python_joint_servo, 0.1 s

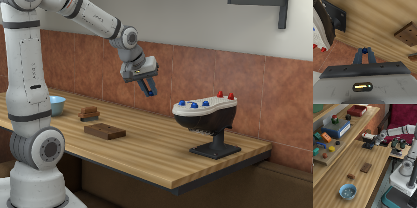R joints -16 -12 128 1 29 -33, 476 119 185, 56 17 -81, -65 70 -31, 16. Torso joints 321. Base. Camera -330 -1206 478, 52 83 -21, 85 -52 4
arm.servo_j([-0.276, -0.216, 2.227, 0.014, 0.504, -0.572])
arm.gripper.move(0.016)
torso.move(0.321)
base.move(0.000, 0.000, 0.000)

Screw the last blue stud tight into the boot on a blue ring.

arm.servo_j([-0.221, -0.211, 2.190, 0.001, 0.542, -0.771])
arm.gripper.move(0.000)
base.move(0.000, 0.000, -0.001)
